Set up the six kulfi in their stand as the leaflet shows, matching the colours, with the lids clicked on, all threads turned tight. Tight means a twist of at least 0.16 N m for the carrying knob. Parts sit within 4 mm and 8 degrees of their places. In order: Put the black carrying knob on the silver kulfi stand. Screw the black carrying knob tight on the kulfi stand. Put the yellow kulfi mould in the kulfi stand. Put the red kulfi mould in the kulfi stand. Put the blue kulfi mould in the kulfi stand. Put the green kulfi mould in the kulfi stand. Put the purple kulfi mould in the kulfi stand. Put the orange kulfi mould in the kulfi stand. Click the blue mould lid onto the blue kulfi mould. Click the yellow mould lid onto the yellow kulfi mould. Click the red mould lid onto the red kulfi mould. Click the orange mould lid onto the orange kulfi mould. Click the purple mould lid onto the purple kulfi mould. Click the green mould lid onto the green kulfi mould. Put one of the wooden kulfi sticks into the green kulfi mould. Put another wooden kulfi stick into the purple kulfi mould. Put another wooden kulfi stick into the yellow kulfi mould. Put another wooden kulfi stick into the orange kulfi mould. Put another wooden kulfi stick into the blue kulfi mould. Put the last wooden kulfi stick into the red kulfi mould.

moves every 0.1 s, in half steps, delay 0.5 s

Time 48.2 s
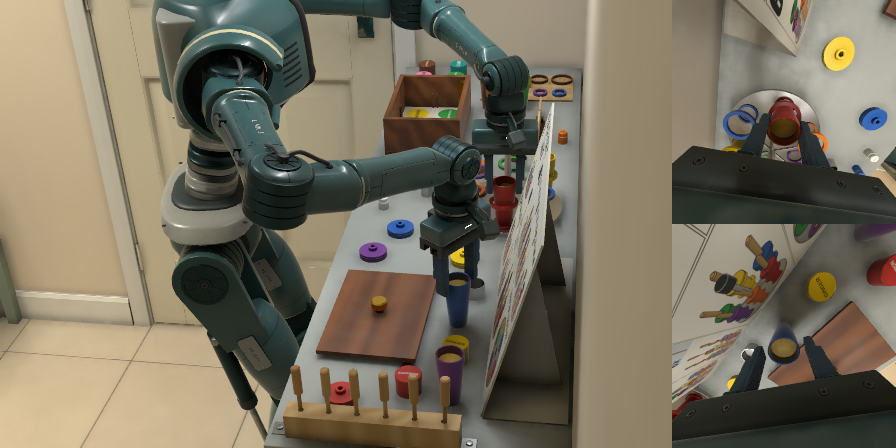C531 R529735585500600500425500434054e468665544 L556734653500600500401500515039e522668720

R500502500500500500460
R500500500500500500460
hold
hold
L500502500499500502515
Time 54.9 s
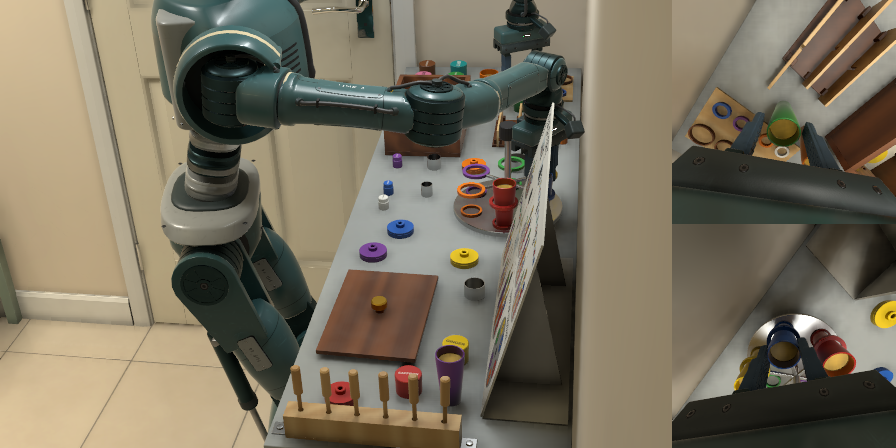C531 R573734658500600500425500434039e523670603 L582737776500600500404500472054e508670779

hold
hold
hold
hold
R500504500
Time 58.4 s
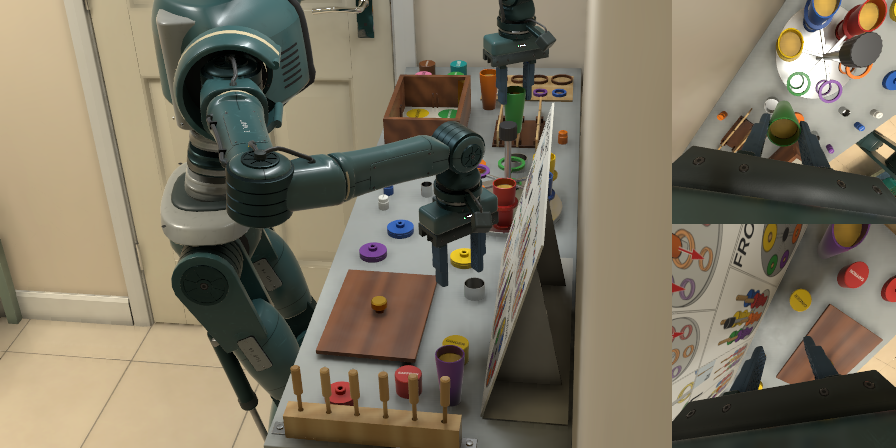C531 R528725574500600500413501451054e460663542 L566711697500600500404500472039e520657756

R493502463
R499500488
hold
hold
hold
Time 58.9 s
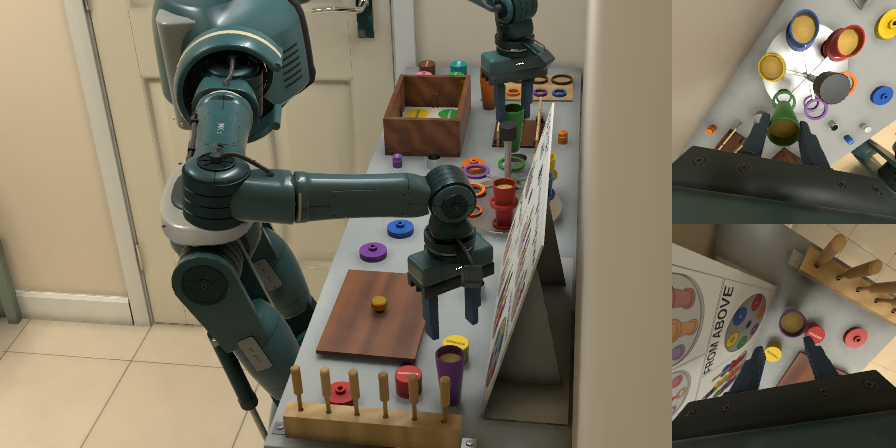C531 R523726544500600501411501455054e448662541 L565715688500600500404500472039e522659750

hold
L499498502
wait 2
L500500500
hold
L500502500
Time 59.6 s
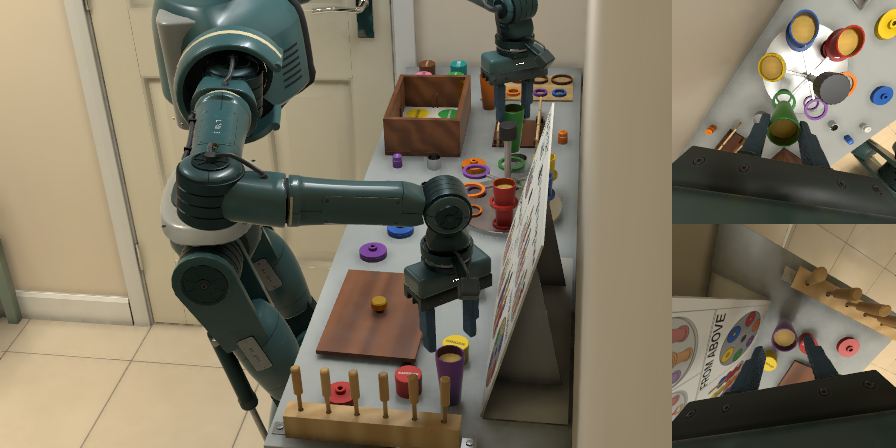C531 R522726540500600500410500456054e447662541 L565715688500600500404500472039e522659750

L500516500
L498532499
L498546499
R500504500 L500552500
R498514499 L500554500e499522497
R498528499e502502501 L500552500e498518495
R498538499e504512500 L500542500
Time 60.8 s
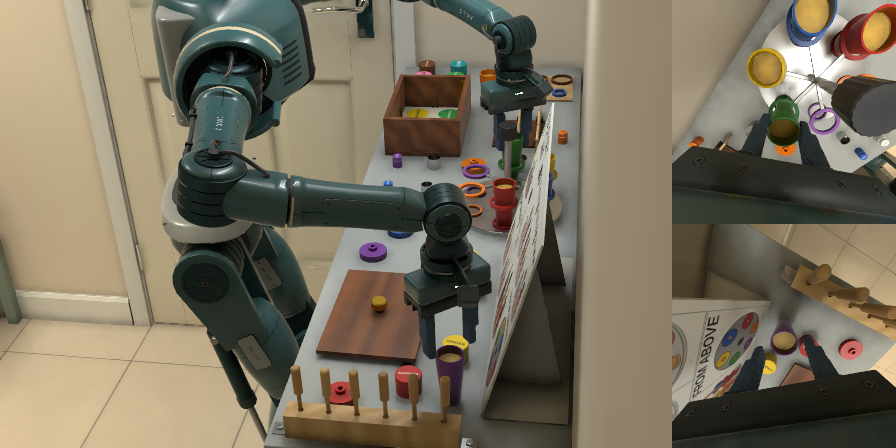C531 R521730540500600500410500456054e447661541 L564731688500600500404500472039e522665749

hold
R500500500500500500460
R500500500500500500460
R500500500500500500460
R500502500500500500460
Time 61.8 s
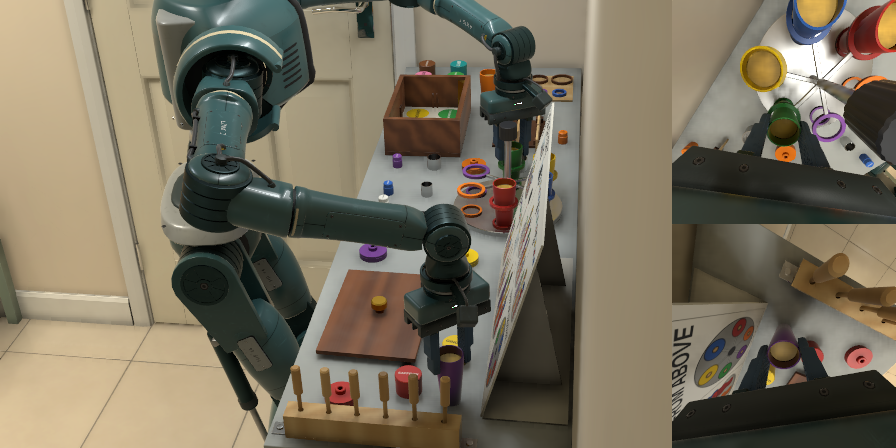C531 R521737540501600500410501456039e448662541 L564734688500600500404500472039e522667749

hold
hold
hold
R500466500 L502468501
R500428500 L501440507
R503400499 L500440538498508499500
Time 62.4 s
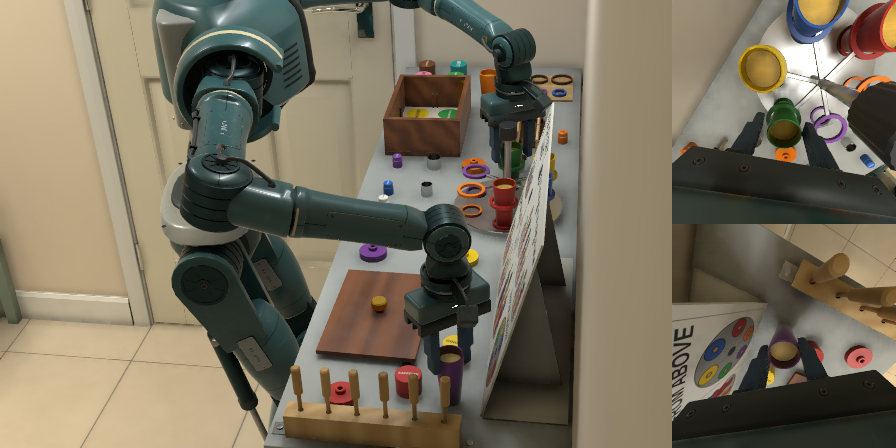C531 R521737540500600500410500456039e448662541 L564735688500600500404500472054e522668749

R503396504 L499460571500516500500
R505410522499500502500 L502480601500522500500
R507436546499498502500 L502494616499528502500
R513464575 L499504622499534502500
R516486599500496500500 L499506622500536500500
R517500612500494500500 L501506623500538500500
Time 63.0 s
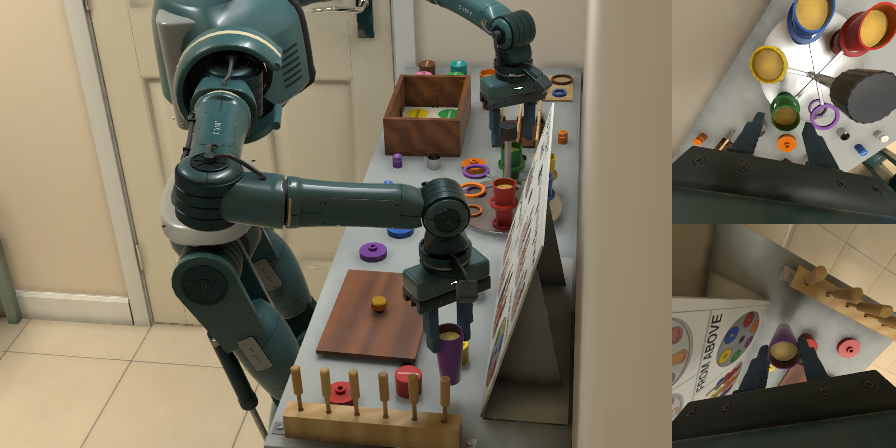C531 R521724539501600500410501456039e446662541 L564726691500600500403500474054e521663752

R518504615502494501500 L501506623502540501500
R518504613502494501500e558496508 L501504623502540501500
R517506612502494501500 L501504623500540500500
R517506612503494499500 L501506623500538500500
R517506612503494499500 L499508622500536500500
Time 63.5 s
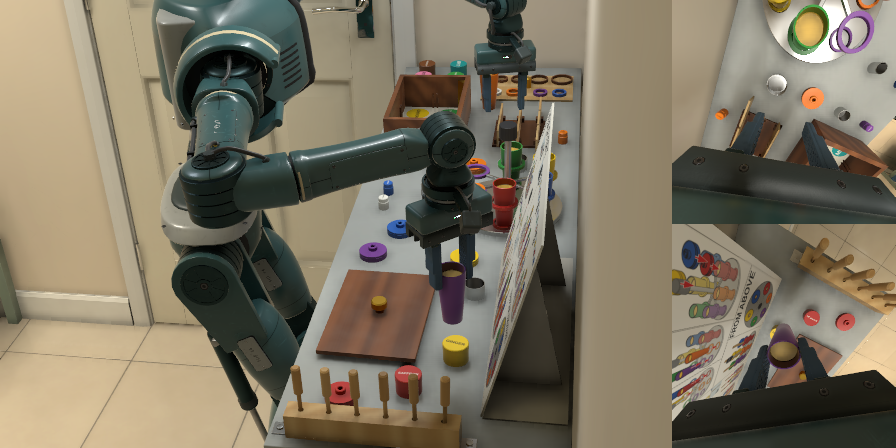C531 R524709554500600499411500454039e450661541 L565724721500600500400500501054e512662774

R518504611500492500500 L499506622500532500500
R518504611500492500500 L500504615500526500500
R517504612500492500500 L500504596500518500500
R517506612502494501500 L500502569502512501500
R518506611502494501500e587464560 L500500536e496500505
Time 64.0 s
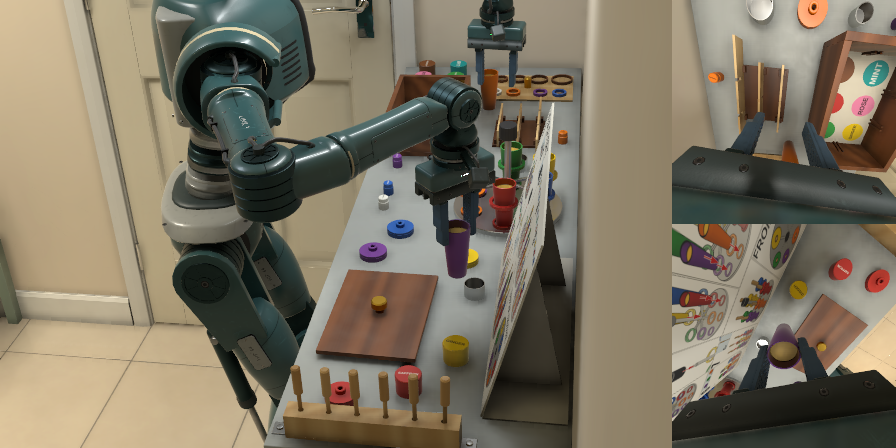C531 R529710585500600500414500449039e466661543 L565725754500600500407500536054e499662789

R518504611500492500500 L500500513e499494502
R518502609501492498500 L501500503e498498499
R518506611503494499500
R519504612501494498500
R519504612500494500500
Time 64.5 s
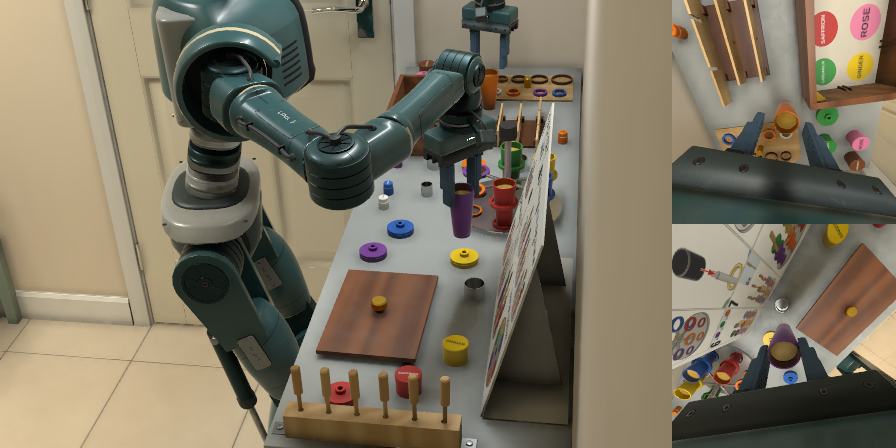C531 R534712615500600500417500444039e490664554 L565726781500600500416500555054e492663795

R519504612500494500500
R519506612500494500500
R522506611501494498500
R522504606
R521504590501498498500
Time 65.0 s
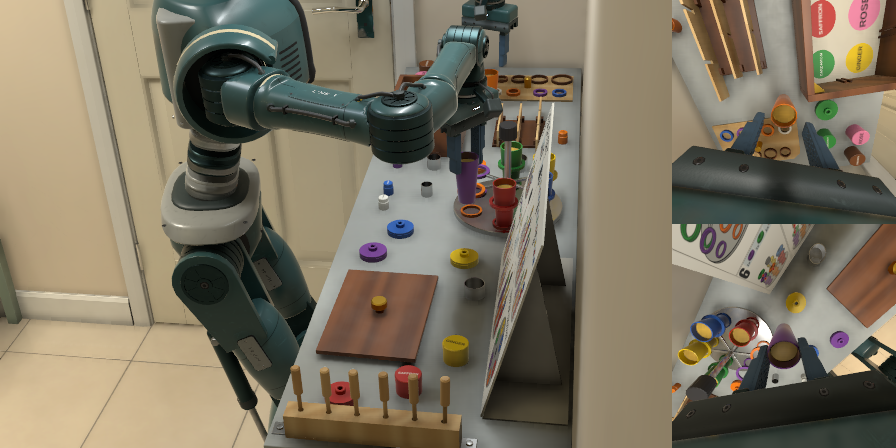C531 R539713644500600500421500438039e511659575 L566726782500600500417500555054e492663795

R519502567501498498500
R512502535
hold
hold
hold
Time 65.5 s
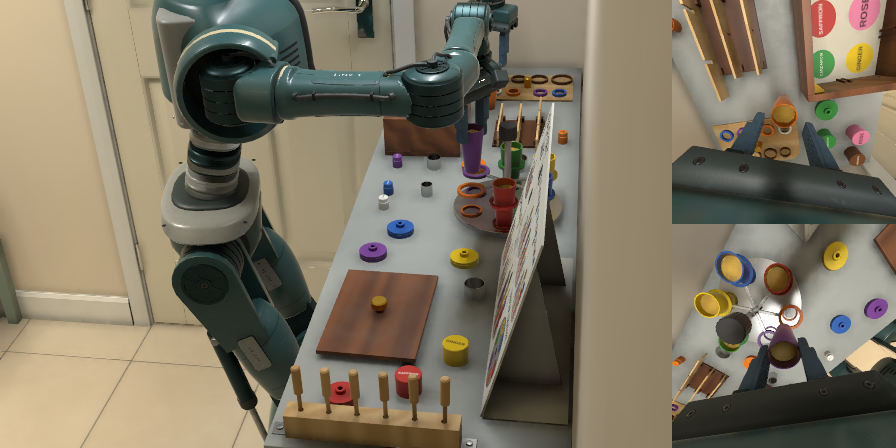C531 R545715674500600499424499435039e523660602 L566726782500600500417500555054e492663795

R501512498
R501526498
R501542498
R501550498 L500502500
R500554500 L500514500
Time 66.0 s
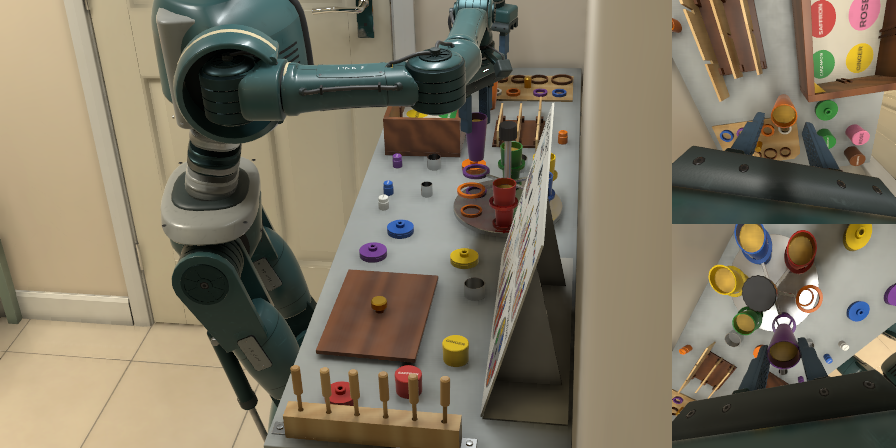C531 R547715683501600500425500434039e524661611 L566726782500600500417500555054e492663795

R500550500 L500528500
R500542500 L498538499
R500532500 L498540499
R499522502 L500534500
R499514502 L500522500
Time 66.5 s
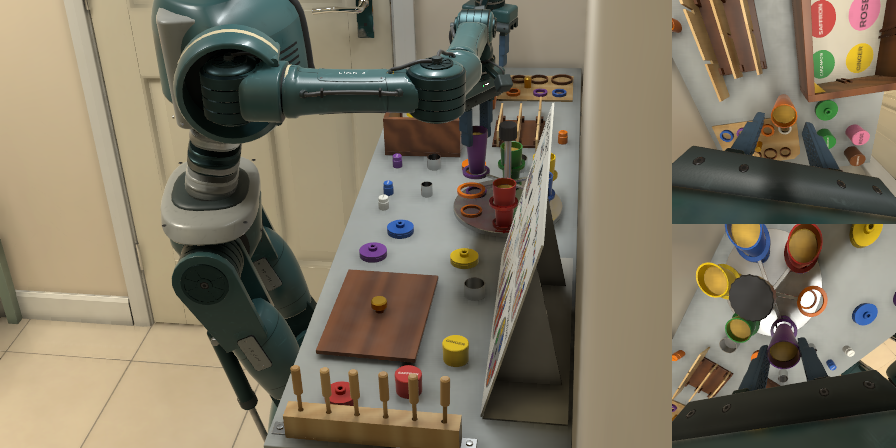C531 R547723683500600500425500434039e524665611 L566726782500600500417500555054e492663795

L500512500
hold
hold
L500500500500500500460
L500500500500500500460
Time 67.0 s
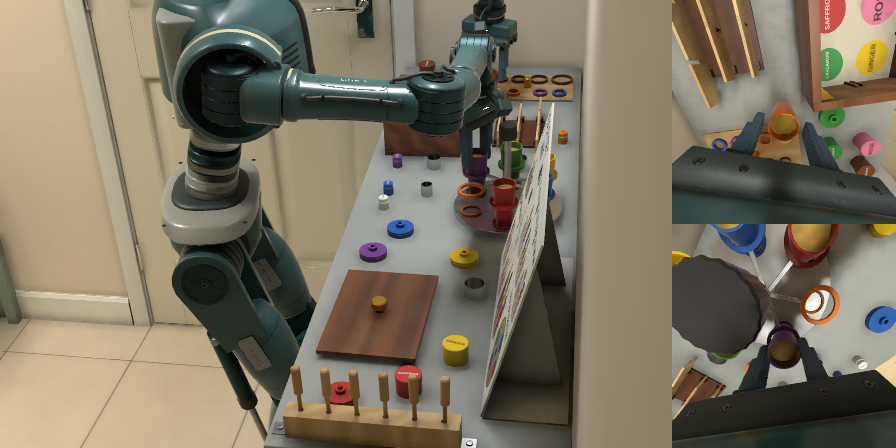C531 R547734683501600500425500434039e524670612 L565735782500600500417500555054e493666795

L500500500500500500460
L502500501500500500460
hold
hold
hold
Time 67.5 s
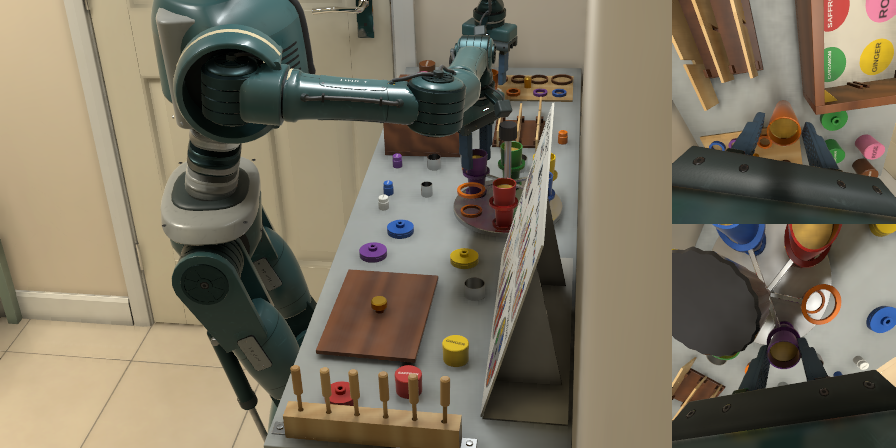C531 R547734683501600500425500434039e524670612 L565737782500600500417500555049e493667795

R499504497502500501515
hold
hold
hold
hold
hold
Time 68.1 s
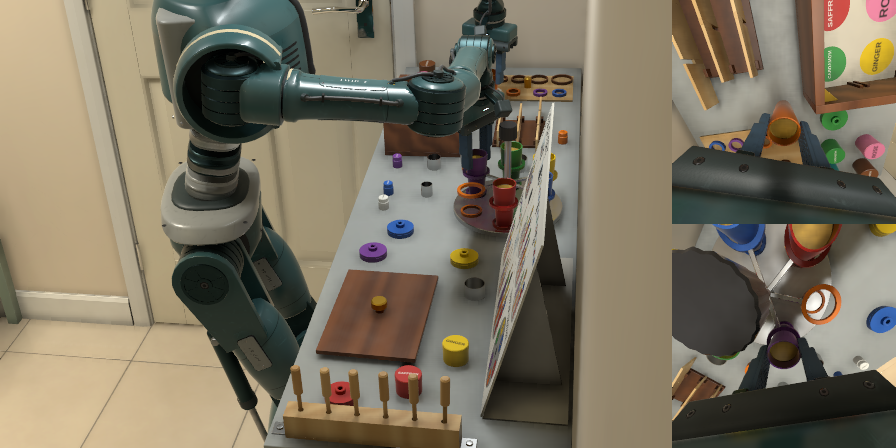C531 R547734683501600500425500434039e524670612 L566737782500600500417500555040e493667794

R501470498 L500466500
R498440490498500499492 L500428500
R485436457 L500400500
R472456420499500502485e488468414 L498396495
R465472394 L495408478500502500500e497462501
R461482383499500502492 L491432454500506500500
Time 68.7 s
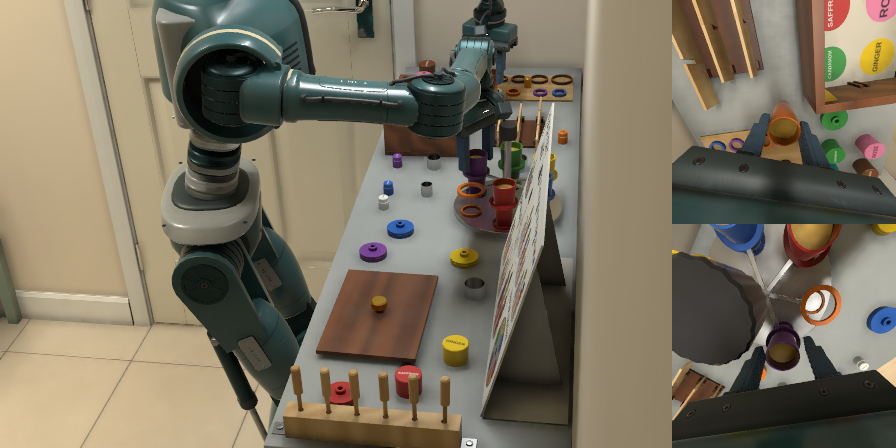C531 R547734683500600500425500434054e524671611 L565737782499600500417499555040e493667794

R456488379 L487458425500508500500
R455494378 L482480400499512502500
R454494380 L481490388499514502500
R451492381 L479496388500516500500
R446492383 L479498388498518499500
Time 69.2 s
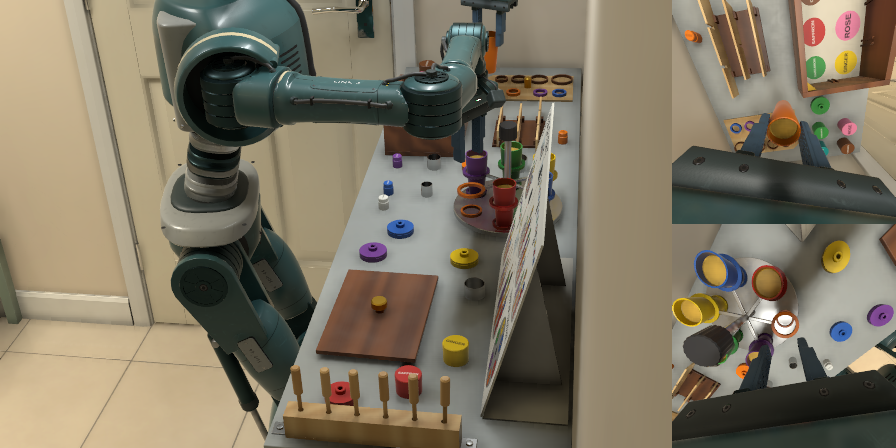C531 R541721665500600500425500434034e521663596 L565712779500600500417500556040e491659796

R445492384500500500500 L479498388498518499500
R441492387 L481498388499518502500
R439492388 L481498388499520502500e543490457
R436492389 L479498388500520500500e543488452
R433492390 L479496388498520499500
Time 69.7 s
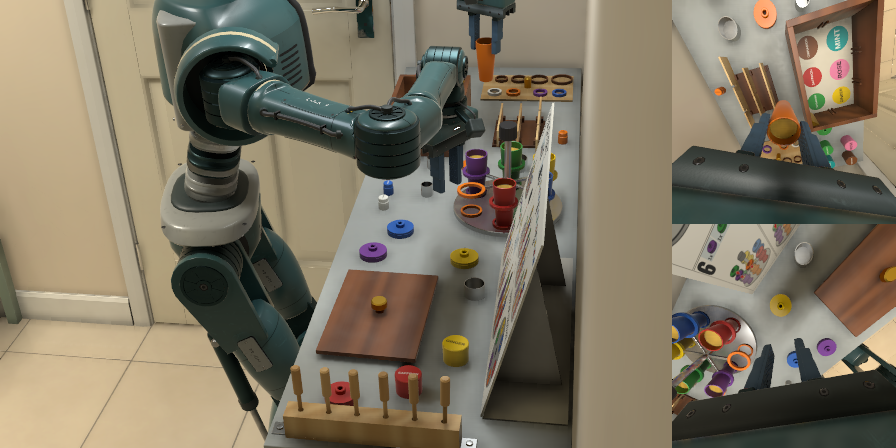C531 R529719633501600500425500434030e504662566 L560708752500600501425500566040e495656793

R433492390 L479498388498520499500
R435492391 L481498388500520500500
R434492393 L479498388500520500500
R435492395e354510521 L479496388498518499500
R447494412e388512524 L481498388498516499500
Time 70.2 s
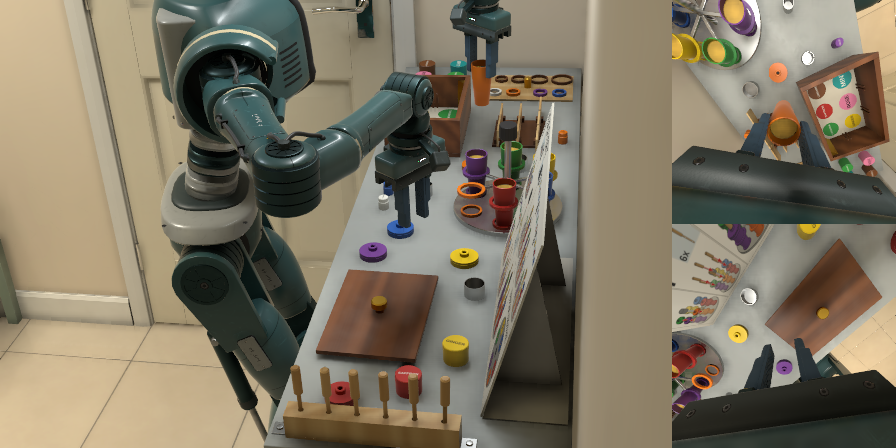C531 R512717604501600500425501434030e471661544 L554707722500600501438499578040e506654782

R462496437 L481502388500516500500
R481498466 L481512388500514500500
R494500488 L482522396498512499500
R501500498498500499500 L486534424498510499500
L490542455
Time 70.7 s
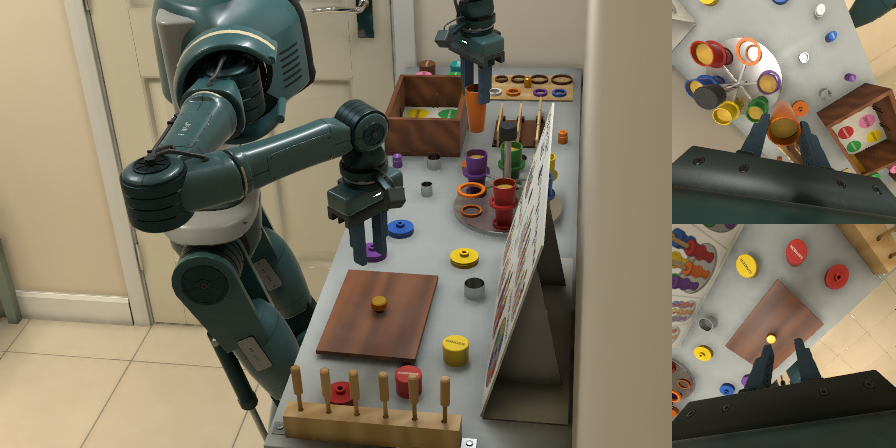C531 R494715576500600500425500434030e429662543 L548707692500600500453500588040e517654764

L496530480
hold
L502498501500502500500
hold
hold
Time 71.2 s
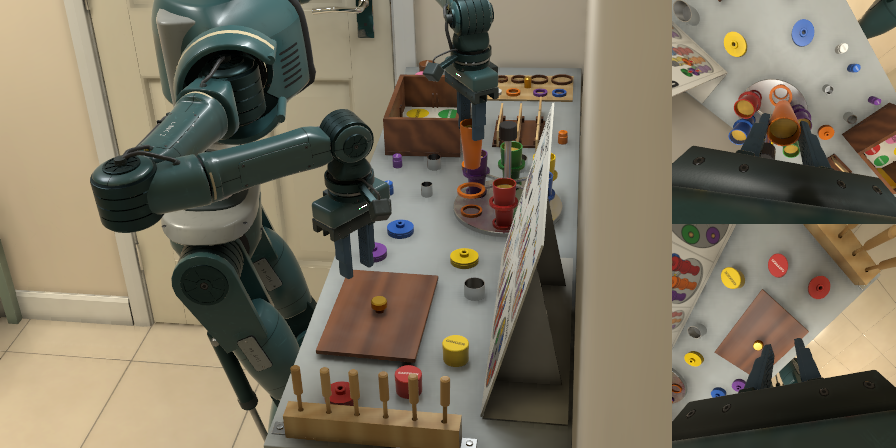C531 R490714569500600500425500434030e419663546 L543712667500600500463500593040e523656741

L498514499
L498530499e500506500
L497546501
L499552502
L500554500
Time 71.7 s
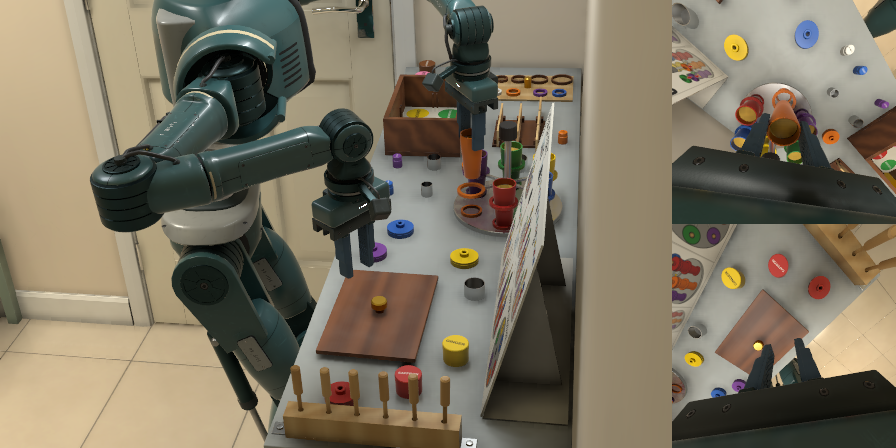C531 R491714569500600500425500434030e419663546 L543715666500600500464500593040e524658738

L500550500
L500542500
L500532500
L500522500
L500514500
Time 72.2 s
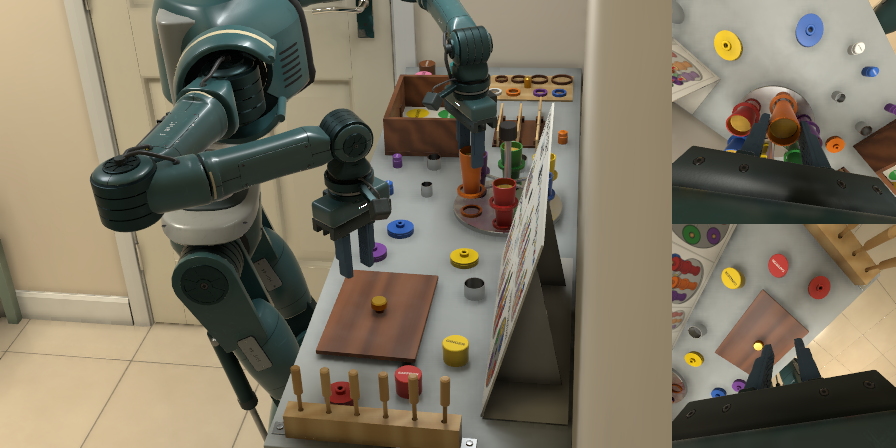C531 R491714569500600500425500434030e419663546 L543725666500600500464500593040e524661738

L500506500
hold
hold
L500504500499500502514
hold
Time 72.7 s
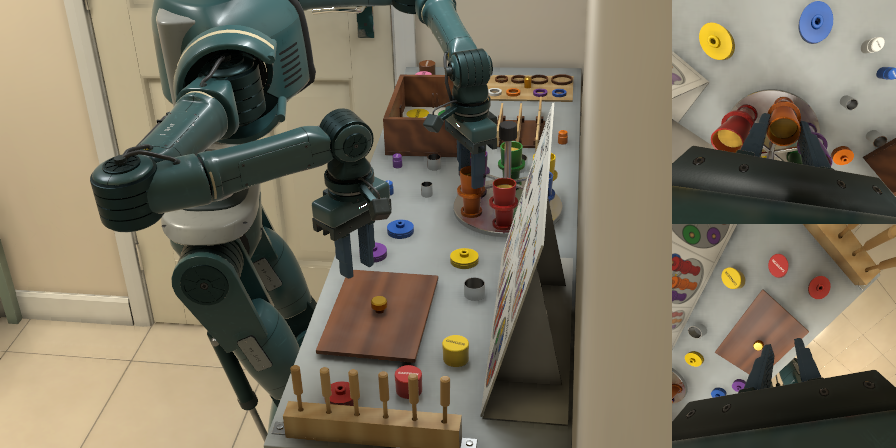C531 R491714569500600500425500434030e419663546 L543734666500600500464500593040e524667737

hold
hold
hold
hold
R520502532 L501466503
R540506568 L502436510
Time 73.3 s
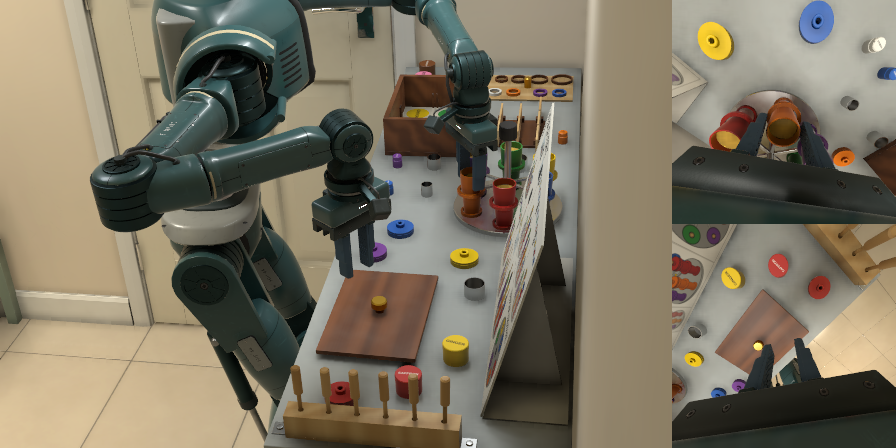C531 R491714569500600500425500434030e419663546 L543735666500600500464500593051e523667737

R557508594502500501500 L510432543
R564508607 L517444579
R568508613 L523458609
R566508612500500500500 L525470619
R567510610e664496533 L525476623
R566510612e655494551 L525478619
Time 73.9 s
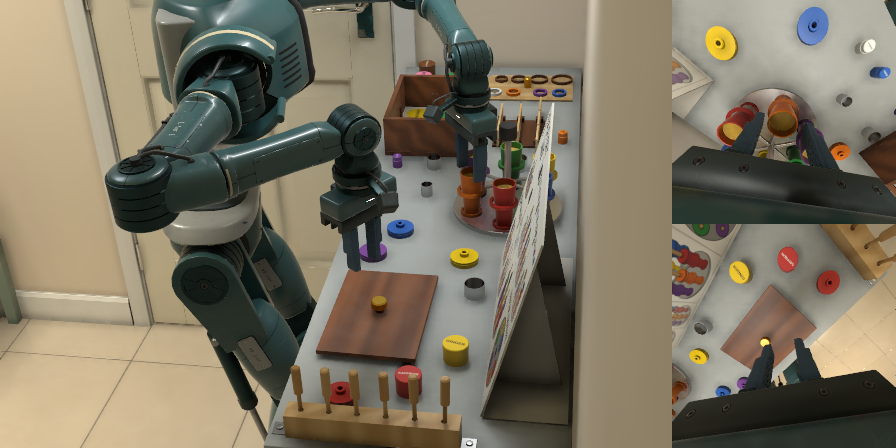C531 R495715576500600499425500434030e427662543 L543728667500600500464500593054e524663739

R557508616e644498565 L521482599
R542510620e630502576 L513488573
R518510624502500501500e616504583 L508492539
R494510624e600502591
R461514617
